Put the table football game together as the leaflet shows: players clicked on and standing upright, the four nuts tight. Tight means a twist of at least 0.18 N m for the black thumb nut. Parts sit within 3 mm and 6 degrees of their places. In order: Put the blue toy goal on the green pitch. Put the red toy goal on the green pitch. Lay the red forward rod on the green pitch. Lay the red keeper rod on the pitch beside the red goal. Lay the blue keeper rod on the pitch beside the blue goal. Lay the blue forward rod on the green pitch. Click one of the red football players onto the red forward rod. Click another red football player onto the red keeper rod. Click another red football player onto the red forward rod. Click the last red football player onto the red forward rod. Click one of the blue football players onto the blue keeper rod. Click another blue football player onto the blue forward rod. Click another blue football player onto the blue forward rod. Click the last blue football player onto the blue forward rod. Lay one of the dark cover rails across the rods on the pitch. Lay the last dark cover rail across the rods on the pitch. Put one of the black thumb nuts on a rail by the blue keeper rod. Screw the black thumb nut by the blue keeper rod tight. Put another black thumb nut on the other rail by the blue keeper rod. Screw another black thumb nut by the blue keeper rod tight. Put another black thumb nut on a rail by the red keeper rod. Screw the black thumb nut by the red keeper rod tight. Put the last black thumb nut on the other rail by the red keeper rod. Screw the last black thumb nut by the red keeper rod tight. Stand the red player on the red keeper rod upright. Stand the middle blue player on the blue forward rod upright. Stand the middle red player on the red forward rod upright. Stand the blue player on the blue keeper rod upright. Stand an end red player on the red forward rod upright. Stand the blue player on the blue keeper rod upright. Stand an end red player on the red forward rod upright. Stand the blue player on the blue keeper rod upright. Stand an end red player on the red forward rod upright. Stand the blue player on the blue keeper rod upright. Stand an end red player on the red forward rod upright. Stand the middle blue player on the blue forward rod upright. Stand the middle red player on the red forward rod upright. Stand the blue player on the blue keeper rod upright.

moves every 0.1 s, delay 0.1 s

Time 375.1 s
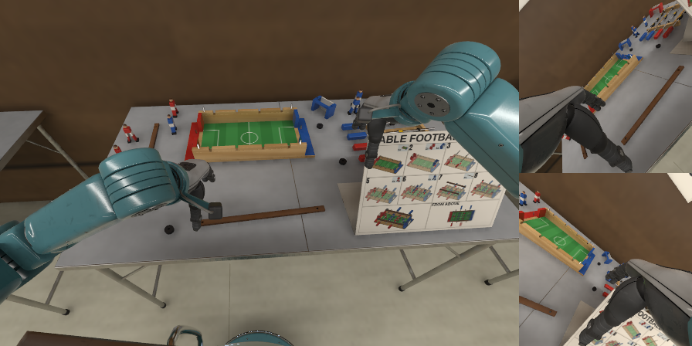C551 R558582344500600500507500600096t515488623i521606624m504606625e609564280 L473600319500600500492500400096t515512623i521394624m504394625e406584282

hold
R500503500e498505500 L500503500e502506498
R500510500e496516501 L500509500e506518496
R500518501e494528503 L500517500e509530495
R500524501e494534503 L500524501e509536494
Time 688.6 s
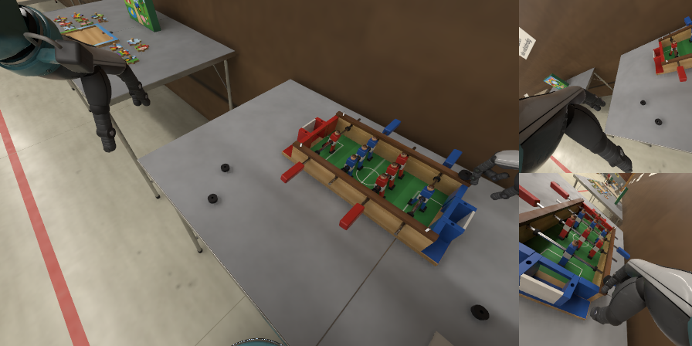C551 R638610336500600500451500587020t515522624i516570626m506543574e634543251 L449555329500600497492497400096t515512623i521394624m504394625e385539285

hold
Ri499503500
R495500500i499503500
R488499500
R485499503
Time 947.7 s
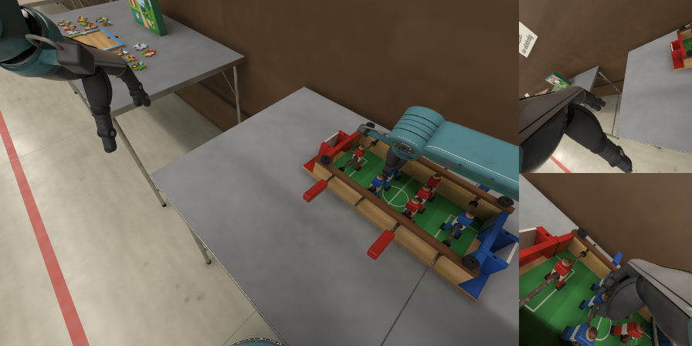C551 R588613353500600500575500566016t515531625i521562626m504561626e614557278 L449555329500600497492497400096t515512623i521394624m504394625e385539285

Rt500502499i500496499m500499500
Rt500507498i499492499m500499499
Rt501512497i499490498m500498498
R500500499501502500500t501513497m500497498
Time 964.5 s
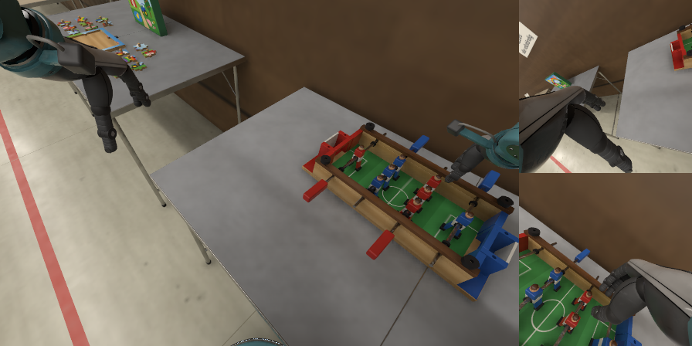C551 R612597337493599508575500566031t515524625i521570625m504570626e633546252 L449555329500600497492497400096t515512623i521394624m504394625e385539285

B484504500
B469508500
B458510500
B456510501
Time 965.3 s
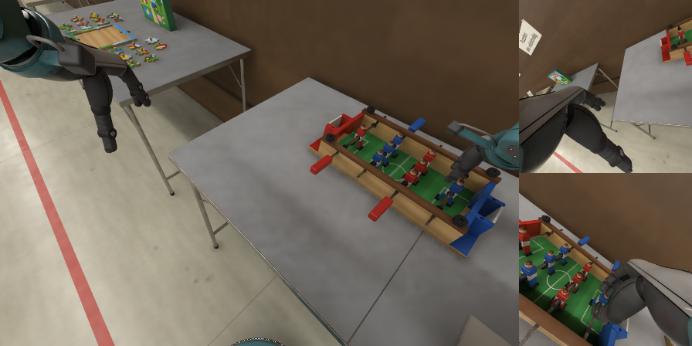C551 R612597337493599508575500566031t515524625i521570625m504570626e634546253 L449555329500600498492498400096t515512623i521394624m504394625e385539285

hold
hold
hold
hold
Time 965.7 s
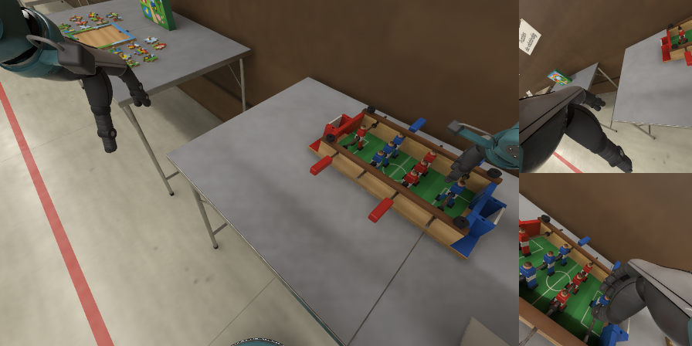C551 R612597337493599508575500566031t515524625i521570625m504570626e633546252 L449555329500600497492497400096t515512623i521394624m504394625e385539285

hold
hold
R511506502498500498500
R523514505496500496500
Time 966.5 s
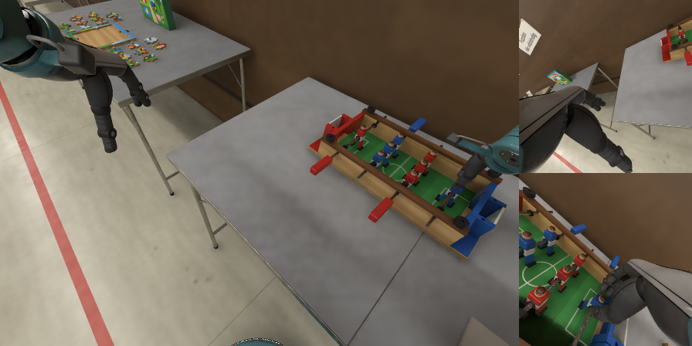C551 R625610339499600500575501566031t515524625i521570625m504570626e632549254 L449555329500600497492497400096t515512623i521394624m504394625e385539285

R504514501
hold
hold
hold
hold
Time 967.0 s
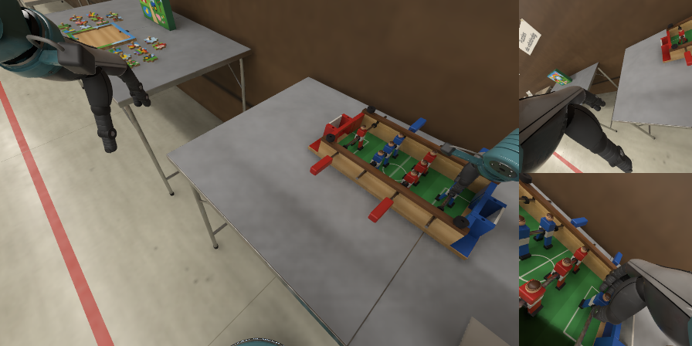C551 R626613339500600500575500566031t515524625i521570625m504570626e631551254 L449555329500600497492497400096t515512623i521394624m504394625e385539285

Rt501506500i500495500m500494500
hold
Rt500506500i500495500m500494500
Rt500505500i500495500m500494500
Rt500504500i500495500m500494500
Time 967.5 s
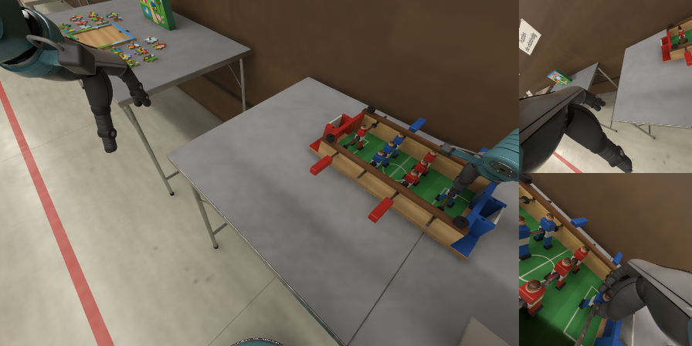C551 R626613339500600500575500566018t515531625i521564626m504563626e631551254 L449555329500600497492497400096t515512623i521394624m504394625e385539285

Rt500505500i500495500m500499499
Rt500501500i500499500m500498499
Rt500506498i499497499m500496499
Rt501510496i499494497m500494498
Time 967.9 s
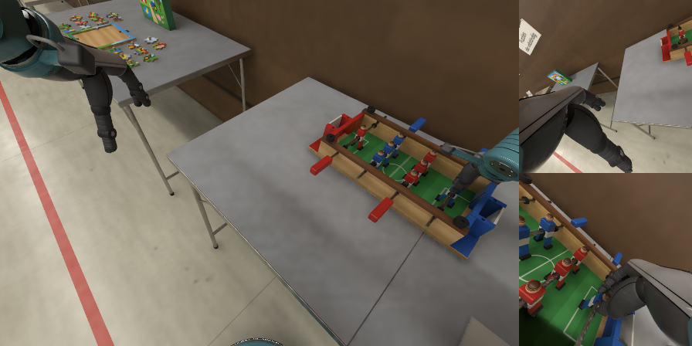C551 R626613339500600500575500566015t515532625i521561626m504562626e631551254 L449555329500600497492497400096t515512623i521394624m504394625e385539285

Rt501513496i499492497
R500500499501500501500
R500500499502500502500
R500500500503500503500
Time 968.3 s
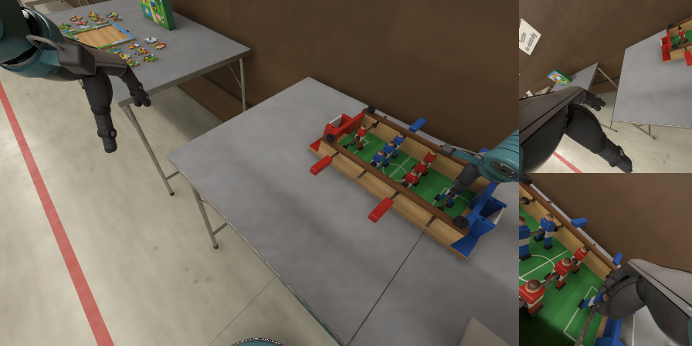C551 R626613339498600502575500566014t515533624i521561625m504561626e632551253 L449555329500600497492497400096t515512623i521394624m504394625e385539285

R500500500504500503500
R500500500503500502500
hold
hold
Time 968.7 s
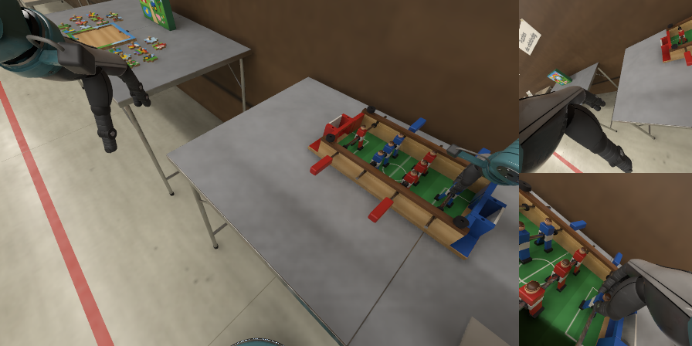C551 R626613339496600505575500566014t515532624i521561625m503561626e632550252 L449555329500600497492497400096t515512623i521394624m504394625e385539285

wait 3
Rt501506498i500497499m500497499
Rt500501500i500499500m500499500
Rt500499500i500501500m500501500
Rt500499500i500502500m500502500
R500500500t500498500i500502500m500503500
Rt500497500i500503500m500503500
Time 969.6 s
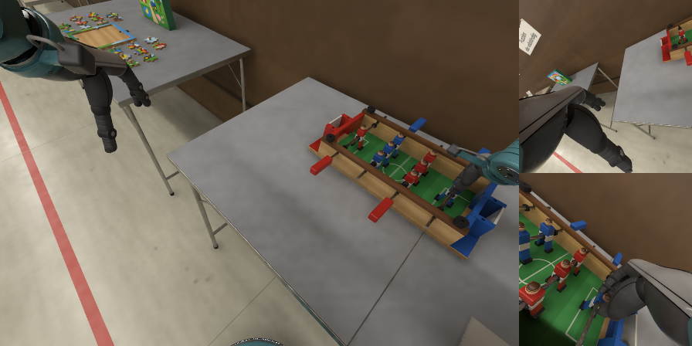C551 R626613339496600505575500566019t514530625i521563625m503564626e632550252 L449555329500600497492497400096t515512623i521394624m504394625e385539285

Rt501495500i500505500m500506500
hold
Rm501502499
hold
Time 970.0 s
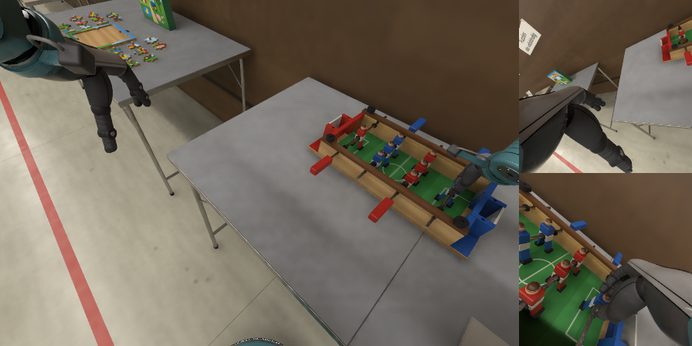C551 R626613339496600505575500566028t515525625i521568625m504568625e632550252 L449555329500600497492497400096t515512623i521394624m504394625e385539285

hold
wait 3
R500487500
R499472499
R496457496
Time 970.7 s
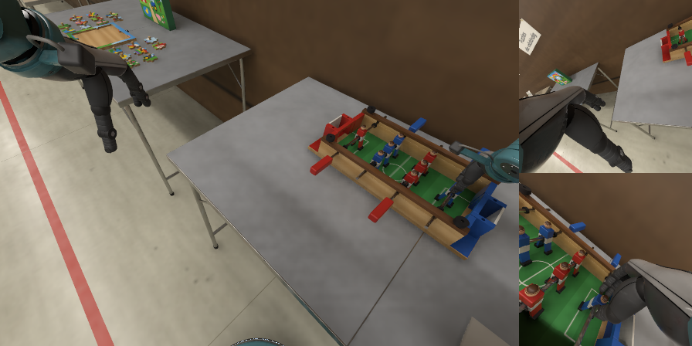C551 R626607339496600505575500566028t515525625i521568625m504568625e633548251 L449555329500600497492497400096t515512623i521394624m504394625e385539285

R490450491500500501500
R478453480
R468462469
R465472467
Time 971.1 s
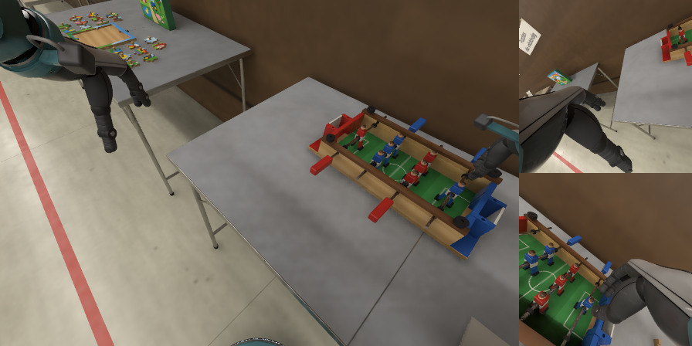C551 R616587329495600506575499566028t515525625i521568625m504568625e635542247 L449555329500600497492497400096t515512623i521394624m504394625e385539285

R468480471
R476486478e501491498
R483490484e501493499
R491495491
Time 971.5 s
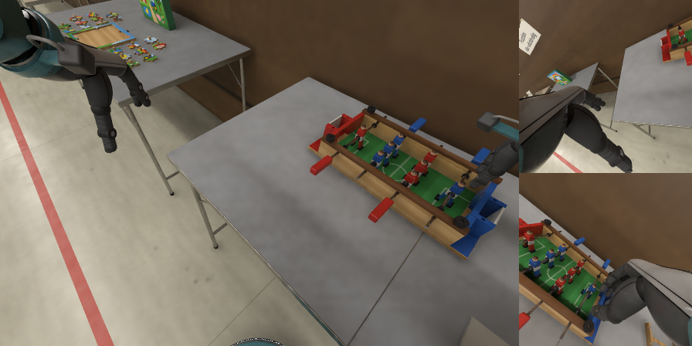C551 R606581321495600506575500566028t515525625i521568625m504568625e636539244 L449555329500600497492497400096t515512623i521394624m504394625e385539285

hold
R500500500
R500500500500500500500
hold
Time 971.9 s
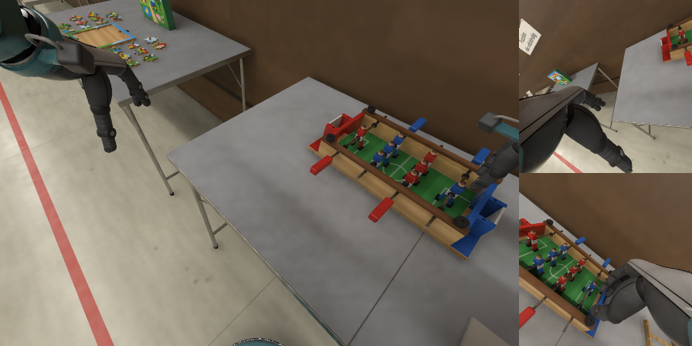C551 R606581320495600506575500566028t515525625i521568625m504568625e636539244 L449555329500600497492497400096t515512623i521394624m504394625e385539285

hold
hold
hold
hold
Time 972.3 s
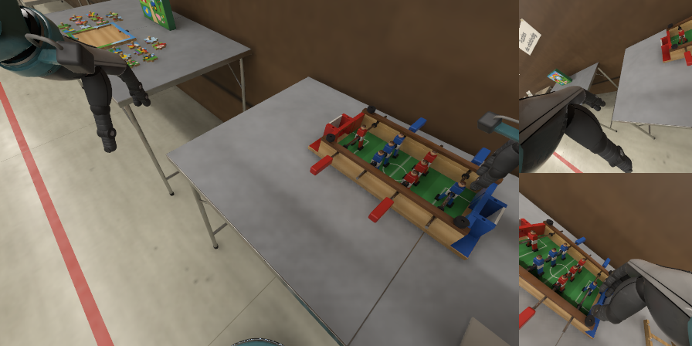C551 R606581320495600506575500566028t515525625i521568625m504568625e636539244 L449555329500600497492497400096t515512623i521394624m504394625e385539285

hold
hold
hold
hold
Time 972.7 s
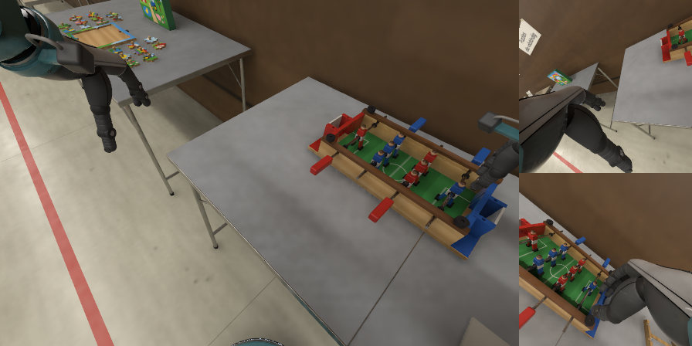C551 R606581320495600506575500566028t515525625i521568625m504568625e636539244 L449555329500600497492497400096t515512623i521394624m504394625e385539285

done
